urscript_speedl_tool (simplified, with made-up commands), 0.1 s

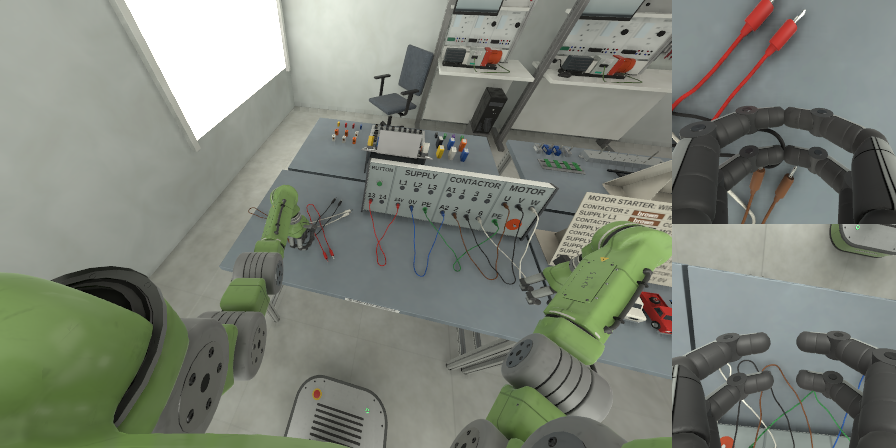R 554 603 238, 0 100 -1, -100 0 6, 19, tips 18 -18 131, 18 18 130, -18 18 130, -18 -17 130. L -125 768 527, 20 98 -8, -44 1 -90, 0, tips 19 5 132, 18 -6 133, -18 -7 132, -18 7 132. Base. Head 14 50. Camera 1657, 0 77 64, 100 0 0

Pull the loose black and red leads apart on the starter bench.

right: speedl(in_tool([0.004, 0.001, -0.002, 0.00, 0.00, 0.00]), a=5)
right: rq_move(215)
right: set_thumb([0.000, 0.000, 0.000])
right: set_index([0.000, 0.000, 0.000])
right: set_middle([0.000, 0.000, 0.000])
right: set_ring([0.000, 0.000, 0.000])
left: speedl(in_tool([0.048, 0.046, -0.229, 0.19, -0.28, 0.04]), a=5)
left: rq_move(255)
left: set_thumb([0.000, -0.024, -0.019])
left: set_index([0.000, 0.034, -0.025])
left: set_middle([0.000, 0.035, -0.030])
left: set_ring([0.000, -0.036, -0.025])
set_base([0.000, 0.000, 0.00])
set_head([0.00, 0.00])
